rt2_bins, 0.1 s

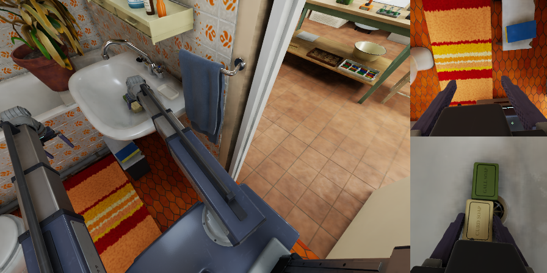R 798 -235 726, 51 5 -86, -1 -100 -7, 49. L 793 169 692, 0 0 -100, 0 -100 0, 80. Camera 15 -50 1383, 44 -40 -80, -68 -74 0

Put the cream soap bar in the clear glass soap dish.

0 126 126 130 128 125 119 129 128 128 128 128 128 128 0
